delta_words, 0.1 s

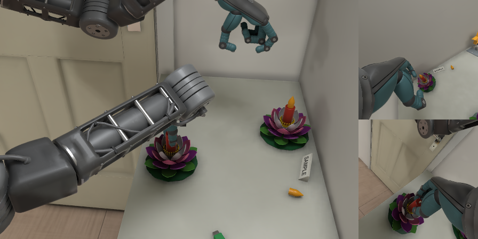R -19 560 613, 0 100 0, -16 0 99, 16, tips 15 32 124, 24 63 125, 6 63 125, -10 40 64. L 142 402 707, -1 100 -6, -99 0 10, 25, tips 16 -19 107, 16 -75 107, 6 -43 74, -10 -40 66. Base. Camera 647, 0 64 77, 100 0 0

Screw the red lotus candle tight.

R tipaway 0 close 15t501517494i499491497m500492497r500500497 L right 0 open 1t500499500i500500500m500500500r500500499 B500500500
